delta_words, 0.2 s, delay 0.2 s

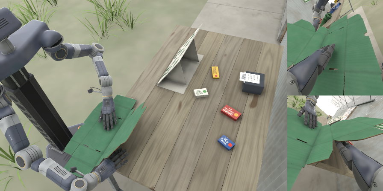R -249 1087 446, 25 92 30, 60 -39 70, 30, tips 56 104 74, 27 144 97, 4 154 102, -17 145 98, -39 121 88. L -315 1124 778, 2 99 -12, -5 12 99, 32, tips 55 -104 74, 27 -145 95, 5 -156 99, -17 -146 96, -40 -122 87. Base. Camera 1922, -7 76 64, 100 9 0

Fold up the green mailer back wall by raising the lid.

R left 24 up 16 away 15 tipaway 2 ccw 10 tipright 1 open 1t505500498i499500500m500500500r500499500l500502497 L down 7 away 4 tipaway 3 tipleft 1 close 15t500500500i500500501m498510511r499505506l500499498 B500500500
